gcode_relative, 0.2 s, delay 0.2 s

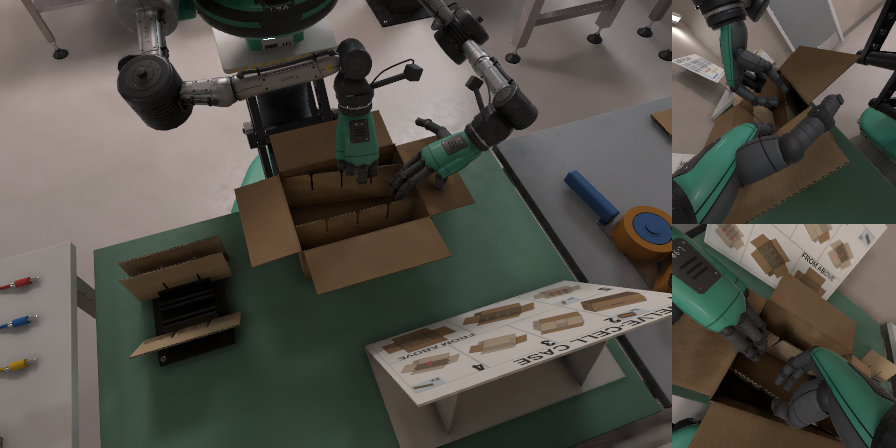R 446 74 125, -27 5 -96, 95 -16 -27, 17, tips 15 30 124, 24 62 125, 6 63 126, -10 40 67, -21 39 60. L 492 199 80, -1 -14 -99, 0 99 -14, 66, tips 115 -41 51, 23 -120 117, 4 -123 122, -14 -121 116, -17 -40 55. Base. Camera 965 -134 812, -50 15 -85, 30 95 -1

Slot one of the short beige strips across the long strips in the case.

T1 G91 G1 X-2.9 Y1.5 Z-11.5 A0.0 B0.0 C-0.5 S17.2
